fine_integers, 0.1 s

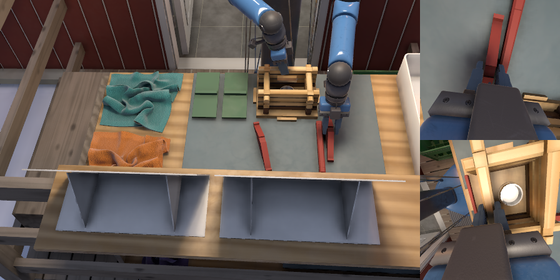R 336 -1 125, 0 25 -97, 100 0 0, 19. L 558 154 62, 26 0 -97, -2 -100 0, 29. Base. Camera 1501 -99 1366, -56 -10 -82, -7 99 -7
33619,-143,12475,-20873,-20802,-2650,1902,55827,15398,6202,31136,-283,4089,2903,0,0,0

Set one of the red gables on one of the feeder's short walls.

33616,-147,12453,-20868,-20796,-2681,3402,55834,15393,6240,31126,-292,4134,3,1,-1,-2
